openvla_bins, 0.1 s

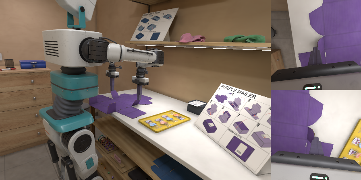R 29 65 1232, -4 96 27, 72 22 -66, 0. L -208 -5 1446, -4 96 27, 72 21 -66, 0. Base. Camera 459, 5 -96 -26

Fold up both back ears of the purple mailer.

121 125 134 130 127 131 0 135 129 121 125 129 124 0 128 128 128
